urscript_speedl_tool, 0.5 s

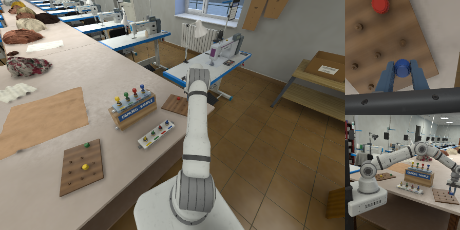R 140 667 813, 0 100 0, 71 0 71, 26. Base. Camera 730, 0 73 69, 100 0 0

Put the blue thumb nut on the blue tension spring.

speedl(in_tool([-0.029, -0.197, -0.060, 0.00, 0.00, 0.00]), a=5)
rq_move(225)
set_base([0.000, 0.000, 0.000])
